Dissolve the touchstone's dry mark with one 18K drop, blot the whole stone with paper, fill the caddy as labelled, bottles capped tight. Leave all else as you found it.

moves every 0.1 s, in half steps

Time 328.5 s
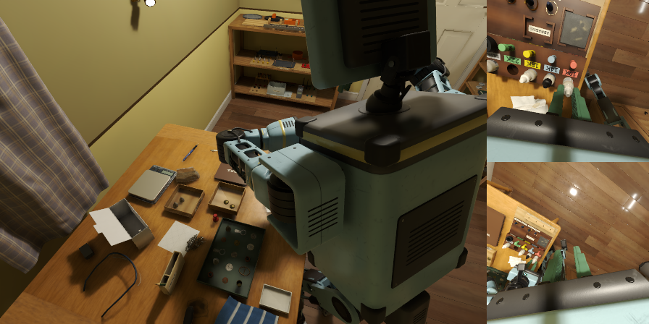C546 R604624472500600500590500544023e672603463 L570686413500600500596500471016e493632399

L500508500
L500508500
L500510500
L500510500
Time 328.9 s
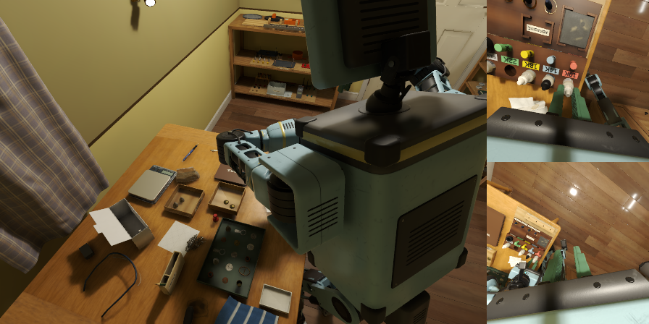C546 R604624472500600500590500544023e672603463 L570688413500600500596500471016e494633399

L500510500
L500508500
L500508500
L500506500
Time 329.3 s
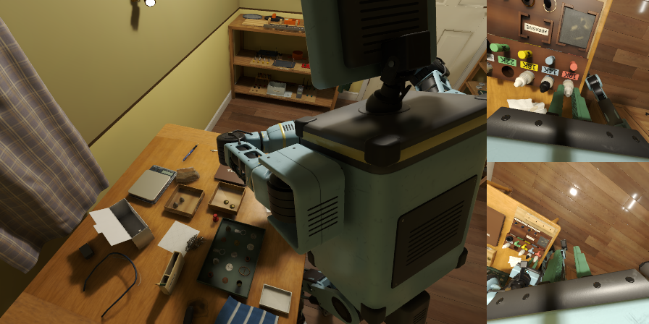C546 R604624472500600500590500544023e672603463 L570690413500600500596500471016e494634398

hold
hold
L500500500
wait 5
L500500500500500500510
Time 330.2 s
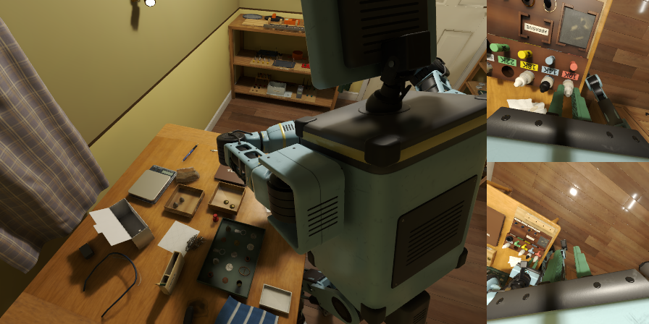C546 R604624472500600500590500544023e672603463 L570690413500600500596500471016e494634398

L500500500500500500507
hold
hold
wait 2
L500496500
